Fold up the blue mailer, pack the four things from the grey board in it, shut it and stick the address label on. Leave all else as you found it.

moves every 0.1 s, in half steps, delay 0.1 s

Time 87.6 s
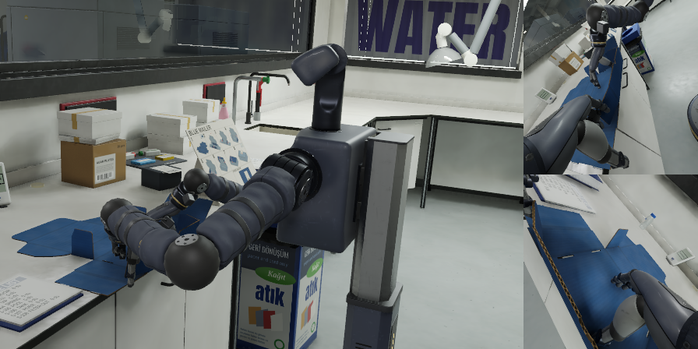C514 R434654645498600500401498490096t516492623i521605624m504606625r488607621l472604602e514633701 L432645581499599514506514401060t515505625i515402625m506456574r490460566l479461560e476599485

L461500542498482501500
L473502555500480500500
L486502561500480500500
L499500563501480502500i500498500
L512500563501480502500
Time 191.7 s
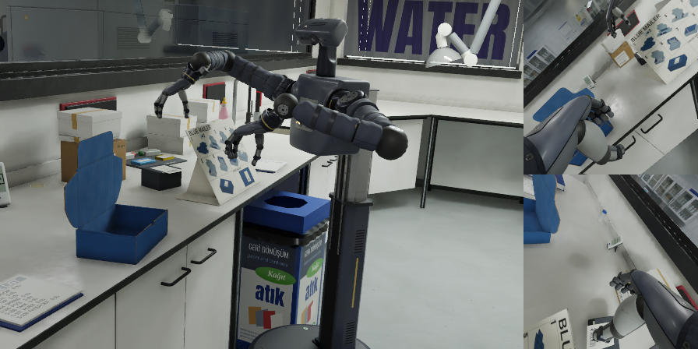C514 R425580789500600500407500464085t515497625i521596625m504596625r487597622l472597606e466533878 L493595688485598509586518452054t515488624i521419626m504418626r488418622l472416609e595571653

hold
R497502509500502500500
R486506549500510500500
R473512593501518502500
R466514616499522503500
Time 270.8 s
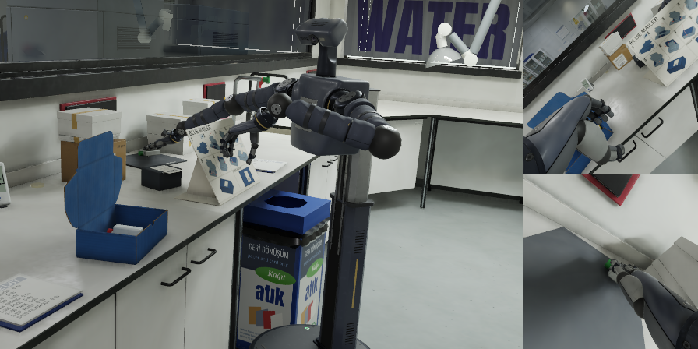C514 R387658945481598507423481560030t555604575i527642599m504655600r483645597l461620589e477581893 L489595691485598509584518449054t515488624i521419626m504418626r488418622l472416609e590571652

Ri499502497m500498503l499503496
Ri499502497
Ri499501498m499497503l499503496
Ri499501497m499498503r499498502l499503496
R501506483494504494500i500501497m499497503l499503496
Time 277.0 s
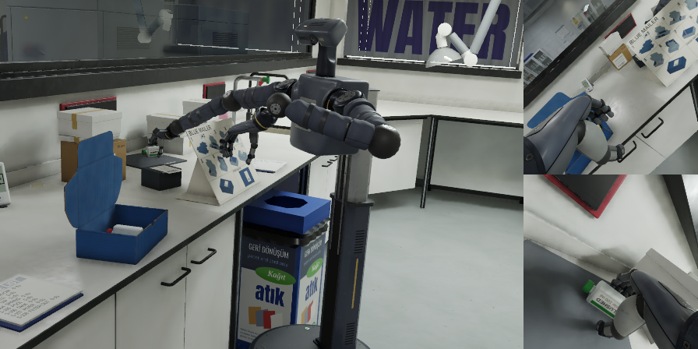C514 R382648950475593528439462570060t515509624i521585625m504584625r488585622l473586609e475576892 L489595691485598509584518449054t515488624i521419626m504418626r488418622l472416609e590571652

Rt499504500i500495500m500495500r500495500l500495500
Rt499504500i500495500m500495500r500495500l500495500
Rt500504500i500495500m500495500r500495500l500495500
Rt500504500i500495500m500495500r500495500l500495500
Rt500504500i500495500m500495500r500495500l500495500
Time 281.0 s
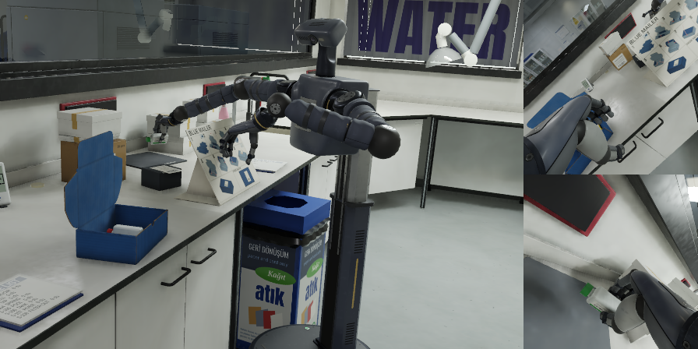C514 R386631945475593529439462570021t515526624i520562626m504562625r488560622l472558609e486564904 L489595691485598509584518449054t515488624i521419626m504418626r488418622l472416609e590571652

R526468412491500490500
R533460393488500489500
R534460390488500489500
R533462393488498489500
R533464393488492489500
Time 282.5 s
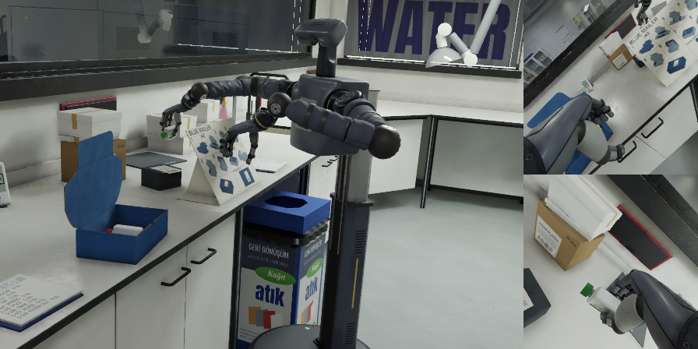C514 R410610864490599503403490523021t515526624i520562626m504562625r488560622l472558609e499560911 L489595691485598509584518449054t515488624i521419626m504418626r488418622l472416609e590571652

R485502381499468498500
R489502394497472499500l500498500e442488462 Le500500500
R495500437498482501500
hold
Rt500524493r500498500l501500500
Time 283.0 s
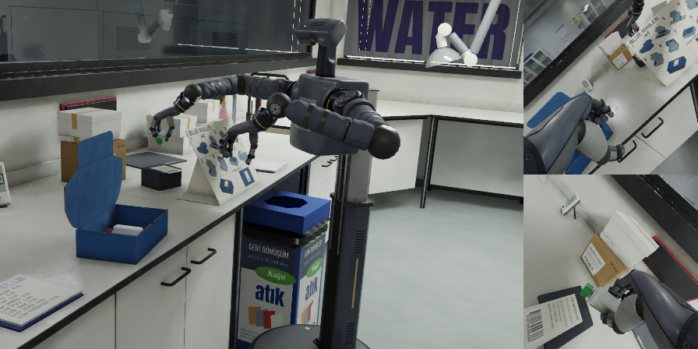C514 R406610836491600500400491497021t514526624i520562626m504562625r487561621l471558610e484558902 L489595691485598509584518449054t515488624i521419626m504418626r488418622l472416609e590571652

hold
hold
hold
R497500497
hold
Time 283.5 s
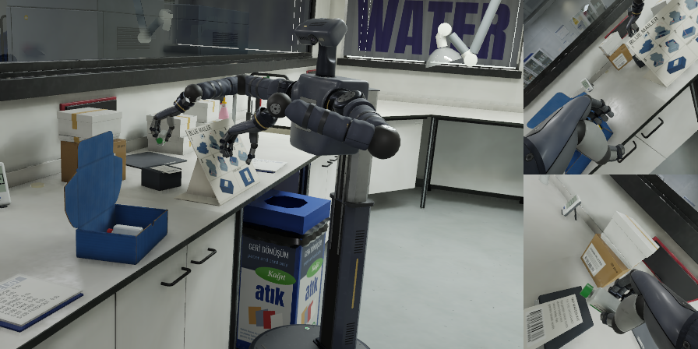C514 R406610836491600500401491496021t514526624i520562626m504562625r487561622l472559610e484558902 L489595691485598509584518449054t515488624i521419626m504418626r488418622l472416609e590571652

hold
Rr500497499l500499499
B500500502
B500500509
B500500520
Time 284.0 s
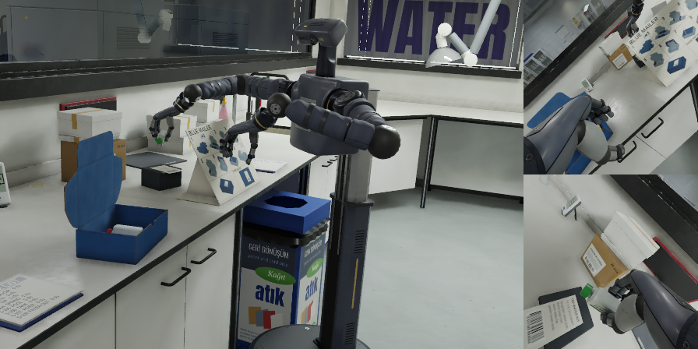C514 R406611836491600500401491496021t514526624i520562626m504562625r487561622l471558609e483558902 L489595691485598509584518449054t515488624i521419626m504418626r488418622l472416609e590571652

R499498498 L501500497 B500500530
R501498496 L503500497 B500500539
B500500547
R501500497 B500500554
R499500498 L502500499 B500500561
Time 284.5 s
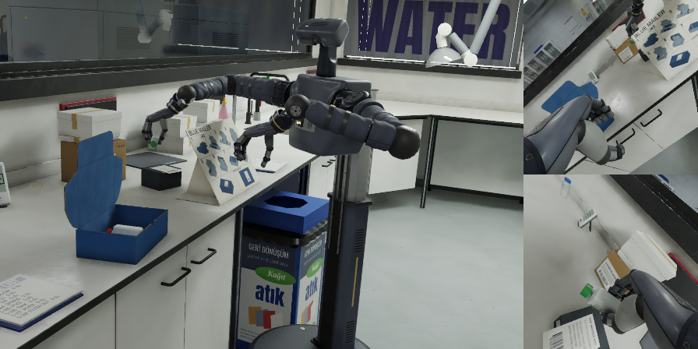C514 R402610815491600498402491484021t514526624i520562626m504562625r487561622l471558609e471558890 L502595681484598507590518460054t515488624i521419626m504418626r488418622l472416609e607571656

B500500567
B500500572
B500500575
R502498499 L502500499 B500500578
B500500580
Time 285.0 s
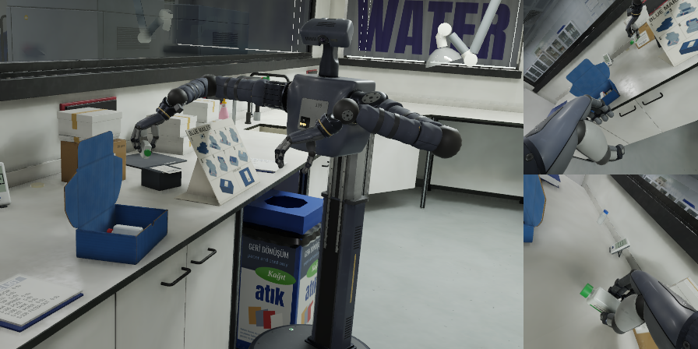C514 R402611770491600496409491459021t514526624i520562626m504562625r487561622l471558609e449558861 L533595667483598503597518484054t515488624i521419626m504418626r488418622l472416609e641571669

B500500580
B500500579
B500500577
B500500574
B500500569
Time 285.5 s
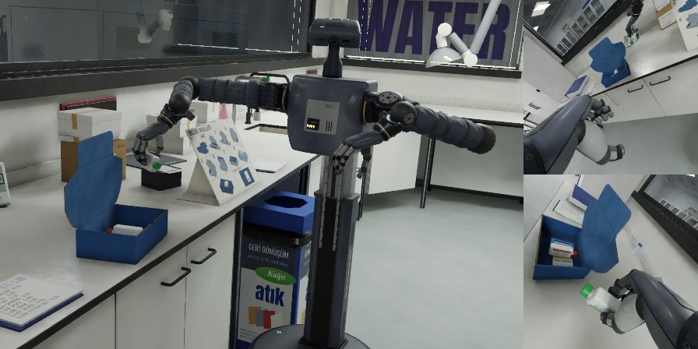C514 R414610724493600494423491436021t514526624i520562626m504562625r487561622l471558609e434558820 L569595661482598498598518511054t515488624i521419626m504418626r488418622l472416609e675571695

B500500563
B500500557
B500500549
R499500503 B500500541
L498500501 B500500532
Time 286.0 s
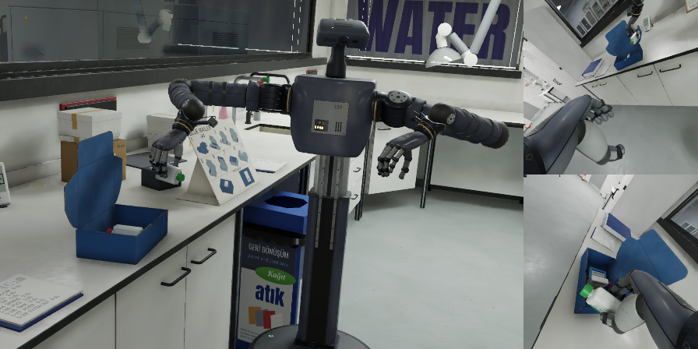C514 R437610686494600492443491419021t514526624i520562626m504562625r487561622l471558609e431558787 L603595664483598494592518536054t515488624i521419626m504418626r488418622l472416609e694571722

B500500523
Rt501524493l499499500 B500500514
R497500503 L496498499
hold
hold
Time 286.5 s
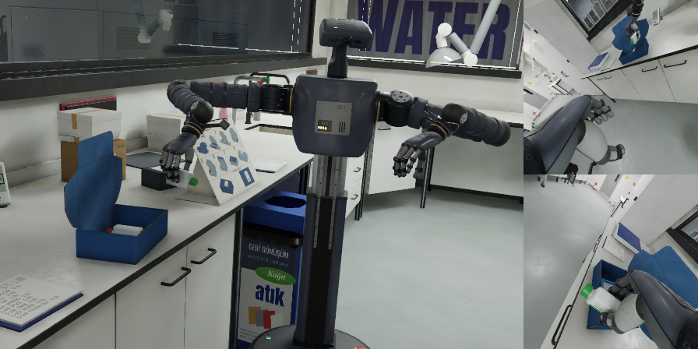C514 R446610676495600492449491414021t514526624i520562626m504562625r487561622l471558609e432558777 L613595667484598492588518543054t515488624i521419626m504418626r488418622l472416609e699571731

hold
R500500500
hold
hold
R458514467500488500500
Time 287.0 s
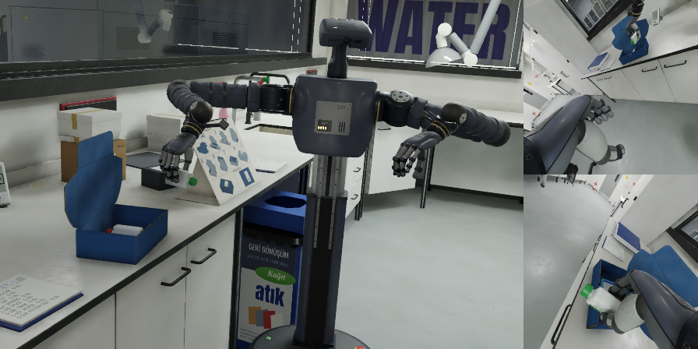C514 R445610676495600492449491414021t514526624i520562626m504562625r487561622l470558609e432558777 L612595667484598493589518543054t515488624i521419626m504418626r488418622l472416609e699571731

R415528437502474499500
R398534423502470499500
R398534423502470499500t500524493i500484494l501500500
R406530429500472500500
R417524436498476501500
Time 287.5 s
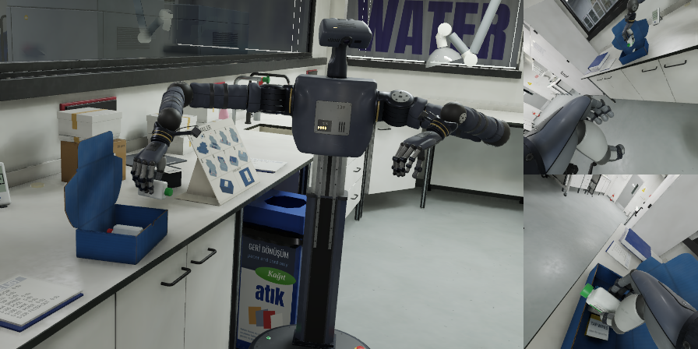C514 R425617661498600494468493406021t514526625i520562626m504562625r487561622l471558609e433559767 L612595667484598492589518543054t515488624i521419626m504418626r488418622l472416609e699571731

R429528441500482500500
R446536444502490499500
R460544448503494501500
R478562463503496501500
R493580483502500499500
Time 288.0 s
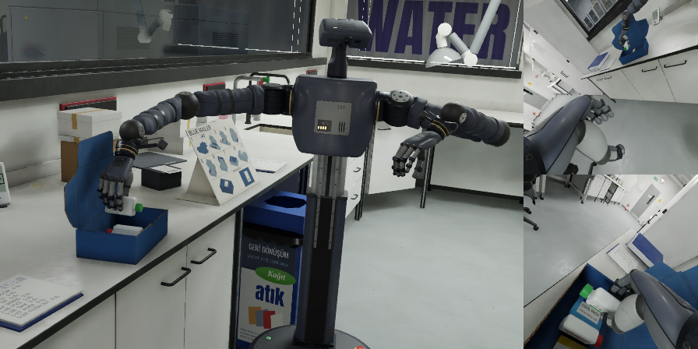C514 R409625647500600495481495402021t514526625i521561626m504562625r487561622l471559609e442566744 L612595667484598492589518543054t515488624i521419626m504418626r488418622l472416609e699571731

R499570496
R498546501
R498534501501500502500
R500530500
R502520499
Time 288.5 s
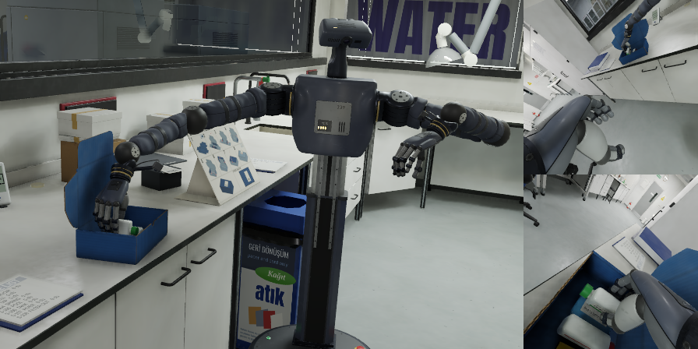C514 R407642644500600496482496402021t514526625i521561626m504562625r487561622l471559609e449576735 L612595667484598492589518543054t515488624i521419626m504418626r488418622l472416609e699571731

hold
R500500500
hold
hold
R500502500
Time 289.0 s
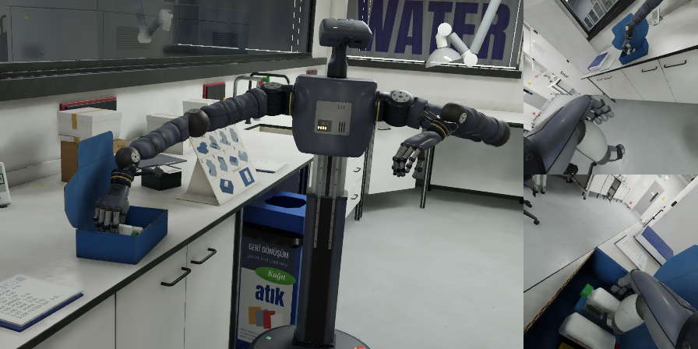C514 R407645644499600497482497402021t514526625i521561626m504562625r487561622l471559609e451578734 L612595667484598492589518543054t515488624i521419626m504418626r488418622l472416609e699571731

R500504500t501521494i500486495m501496498l501499500
Rt500509498i500494498m500498499r500499500l500499500
Rt500499500i500501500m500501500r500501500l500501500
Rt500498500i499502500m500502500r500502500l500502500
Rt500498500i500503500m500503500r500503500l500504500
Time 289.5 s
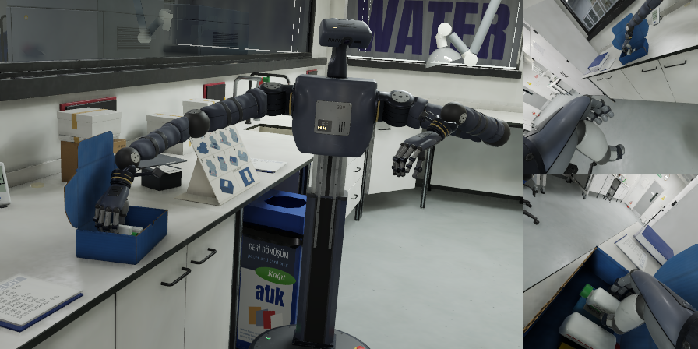C514 R407645644499600497482497402024t514524625i521563626m504563625r487561622l471559609e451578734 L612595667484598492589518543054t515488624i521419626m504418626r488418622l472416609e699571731

Rt500497500i500504500m500504500r500504500l500505500
Rt500494500i500510500m500509500r500511500l500511500
Rt500497500m500508500l500512500
R500500500t501499500i500505500l500510500
Rt501501500l501506500
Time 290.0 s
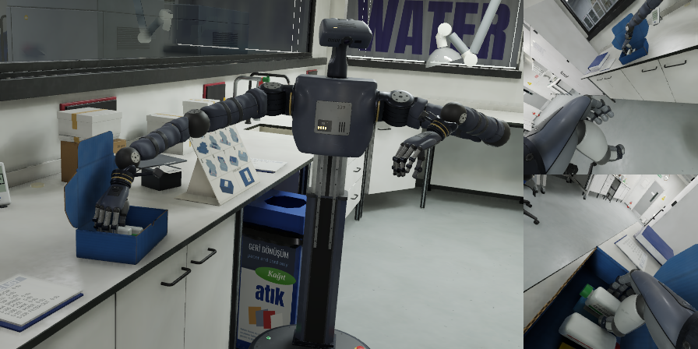C514 R407645644499600497482497402039t514519625i521573626m504572625r487573622l472572610e451578733 L612595667484598492589518543054t515488624i521419626m504418626r488418622l472416609e699571731

R500498500i500501500m500501500r501501500
R500484500t500498500i500503500m500503500r501503500l500504500
R500462500t500499500i500501500m500502500r500502500l500501500e481470519
R506428506498500501500t500493500i500507500m500507500r500507500l500507500e458448541
R515402514496500499500e449434563
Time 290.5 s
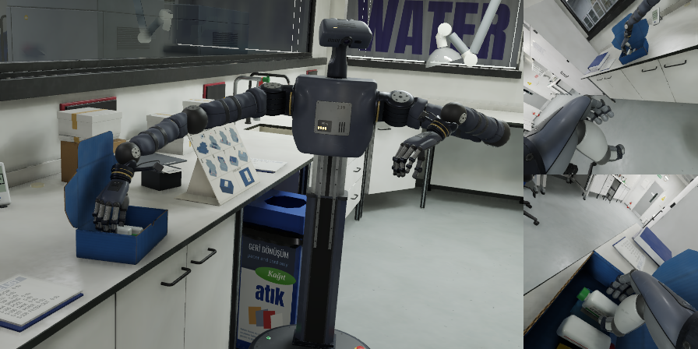C514 R407640643499600497482496402042t515518625i521575626m504575625r487576622l472578610e449575735 L612595667484598493589518543054t515488624i521419626m504418626r488418622l472416609e699571731

R534402527494500500500m500505500
R555422539
R572436542496496499500
R588446539496490499500
R603454532496484499500
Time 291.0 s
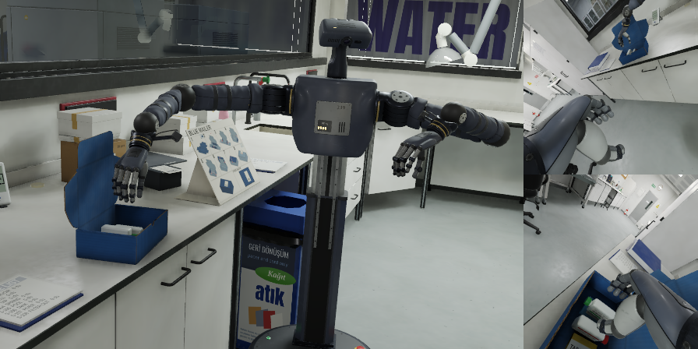C514 R420617652498600491484491402054t515512625i521581626m504581625r488581622l473584610e436560756 L612595667484598493589518543054t515488624i521419626m504418626r488418622l472416609e699571731

R612460527497478499500
R615462526497476499500
R615464526497476499500e497486522
R615466524499474498500
R615466524499474498500
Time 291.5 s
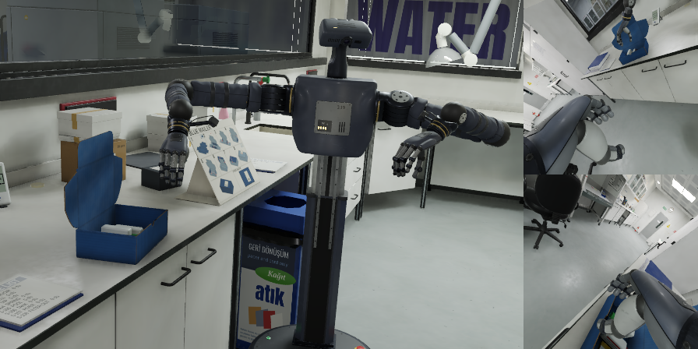C514 R451607660500599487504487401054t515512625i521581626m504581625r488581622l473584610e433557767 L612595667484598493589518543054t515488624i521419626m504418626r488418622l472416609e699571730

R615468526497474499500
R613468531497470499500
R604470544497460499500
R591476568497446499500
R581482583497434497500
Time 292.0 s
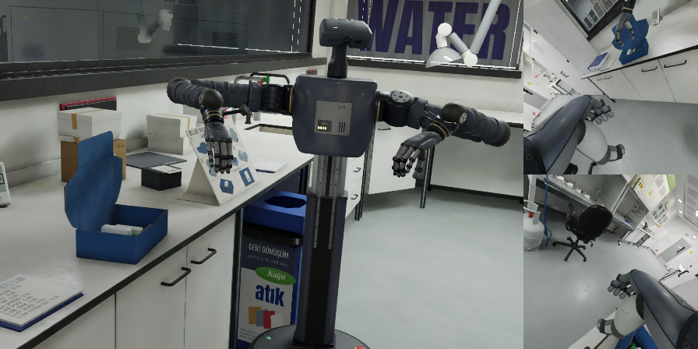C514 R481598669505599486534485407054t515512625i521581626m504581625r488581622l473584610e433555769 L612595667484598493589518543054t515488624i521419626m504418626r488418622l472416609e699571731

R579484588497430497500
R565486572497442497500
R534492535499470498500
R508498506501492497500
hold
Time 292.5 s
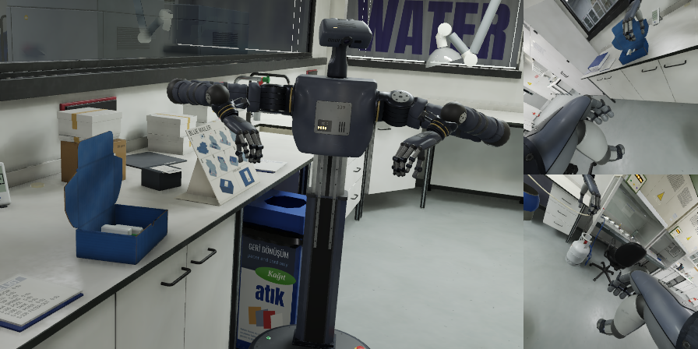C514 R497595686512598487571483432054t515512625i521581626m504581625r488581622l473584610e432557775 L612595667484598492589518543054t515488624i521419626m504418626r488418622l472416609e699571731

hold
hold
hold
B503500500
B508500501
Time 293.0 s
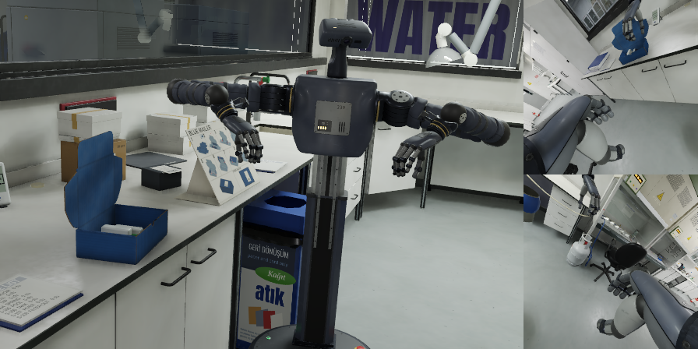C514 R496595686513598488571482432054t515512625i521581626m504581625r488581622l473584610e432557775 L612595667484598492589518543054t515488624i521419626m504418626r488418622l472416609e699571731

R499502498 B515500501
B521500502
B527500502
B533500502
B538500503
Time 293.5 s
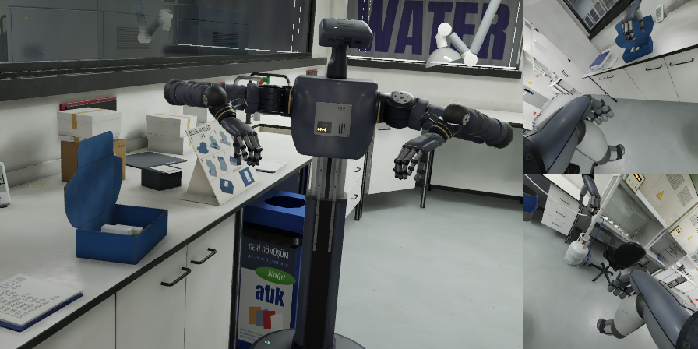C514 R495595675513598488571482432054t515512625i521581626m504581625r488581622l473584610e431557766 L611595657484598492588518544054t515488624i521419626m504418626r488418622l472416609e698571722

B544500503
B549500504
B553500504
B557500505
B561500505
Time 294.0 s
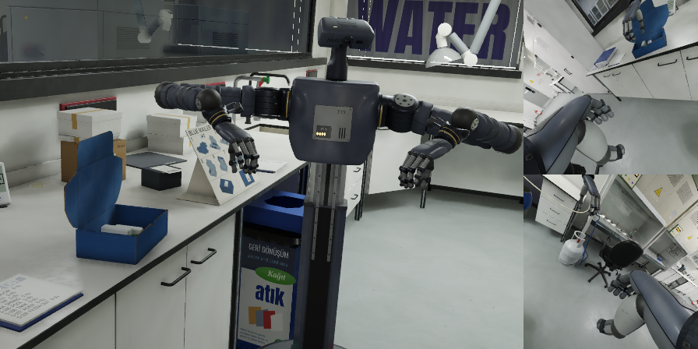C514 R493595648513598488572482433054t515512625i521581626m504581625r488581622l473584610e427557739 L609595631484598492588518545054t515488624i521419626m504418626r488418622l472416609e695571699

B565500505
B567500505
B569501505
B571501506
B572500504
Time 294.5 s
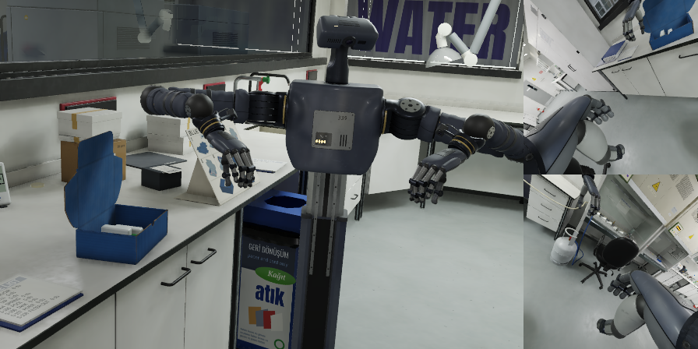C514 R491595614513598488573482434054t515512625i521581626m504581625r488581622l473584610e423557701 L607595600484598492587518546054t515488624i521419626m504418626r488418622l472416609e692571666

B572500503
B572500505
B572501506
B571501506
B569500504
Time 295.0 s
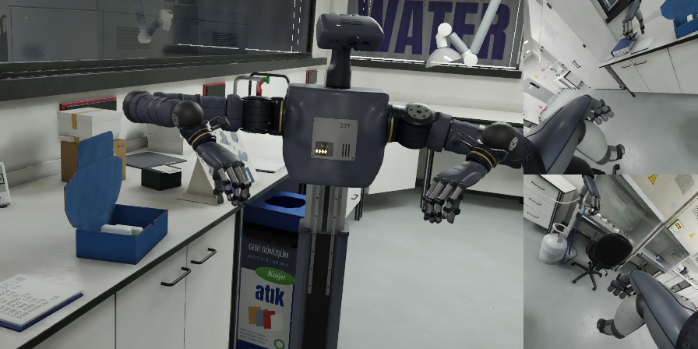C514 R489595569514598488575482436054t515512625i521581626m504581625r488581622l473584610e419557659 L605595557485598492586518548054t515488624i521419626m504418626r488418622l472416609e688571629

B566500503
B564500505
B561500505
B556500504
B552500504
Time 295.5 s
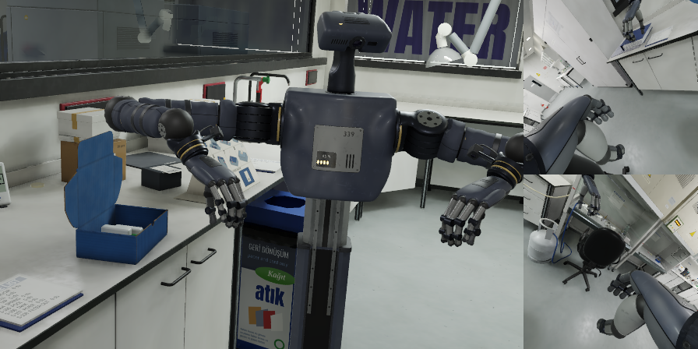C514 R487595533514598489576482437054t515512625i521581626m504581625r488581622l473584610e417557621 L604595522485598491585518549054t515488624i521419626m504418626r488418622l472416609e686571595

B548500504
B543500503
B537500503
B531500503
B526500502
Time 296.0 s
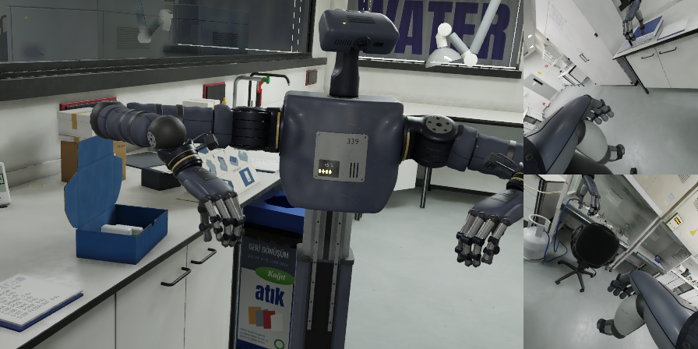C514 R487595510514598489576482438054t515512625i521581626m504581625r488581622l473584610e415557594 L604595501485598491585518550054t515488624i521419626m504418626r488418622l472416609e685571572

B520500501
B513500501
B507500500
B502500498
B500500494
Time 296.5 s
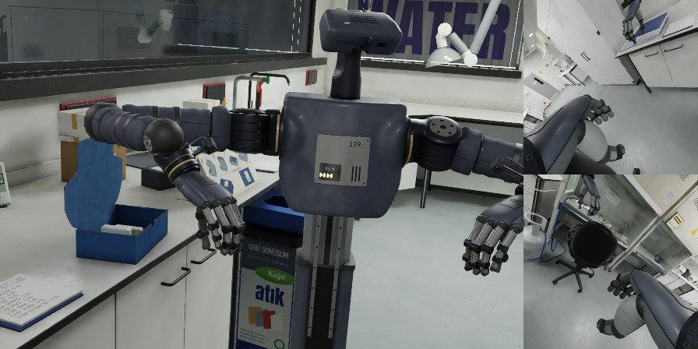C514 R487595500514598489577482438054t515512625i521581626m504581625r488581622l473584610e415557583 L604595491485598491584518551054t515488624i521419626m504418626r488418622l472416609e685571563

B499500487
B499500480
B500500474
L497500499 B500500468
R498500501 B500500463
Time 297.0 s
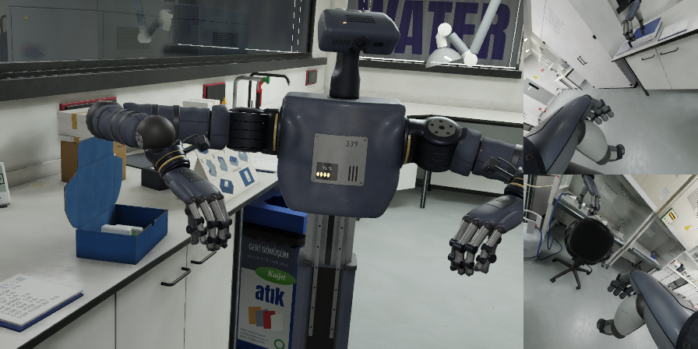C514 R479595505513598488572482433054t515512625i521581626m504581625r488581622l473584610e413557591 L595595489484598492588518545054t515488624i521419626m504418626r488418622l472416609e682571556

B500500457
B500500452
L498500501 B500500446
R498500501 B500500441
B500500437
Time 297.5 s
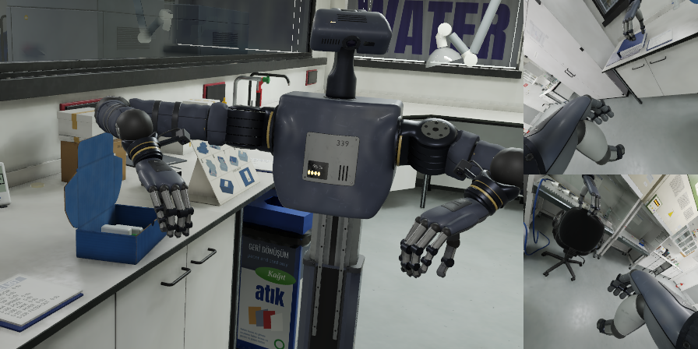C514 R461595520511598486559482421054t515512625i521581626m504581625r488581622l473584610e411557615 L572595483483598495594518528054t515488624i521419626m504418626r488418622l472416609e670571534

B500500433
B500500430
B500500426
R501500502 L498498501 B500500423
B500500421
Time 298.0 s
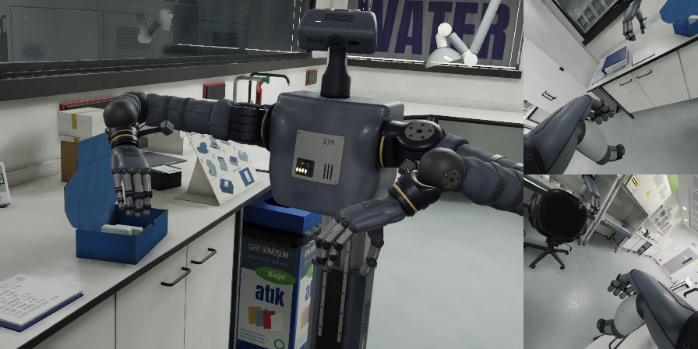C514 R440595548506598483536482409054t515512625i521581626m504581625r488581622l473584610e417557652 L537595483482598500598518502054t515488624i521419626m504418626r488418622l472416609e646571507

B500500419
B500500417
B500500416
B500500416
B500500416
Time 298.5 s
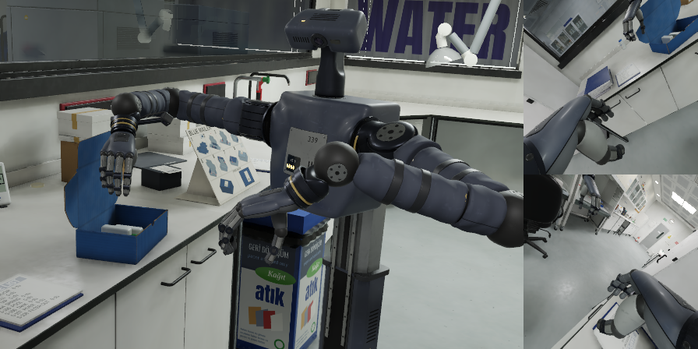C514 R425595586501598482506482402054t515512625i521581626m504581625r488581622l473584610e436557692 L497595494483598505594518472054t515488624i521419626m504418626r488418622l472416609e608571483

B500500416
B500500417
B500500418
B500500420
B500500423
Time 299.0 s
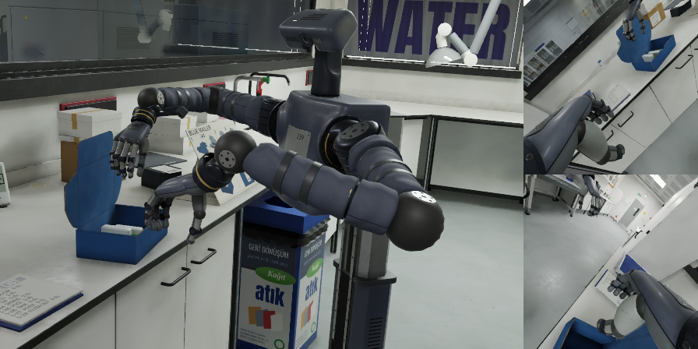C514 R423595628495598483475482405054t515512625i521581626m504581625r488581622l473584610e466557725 L463595518486598510581518444054t515488624i521419626m504418626r488418622l472416609e565571473

B500500427
L502500499 B500500430
B500500433
B500500437
B499500442
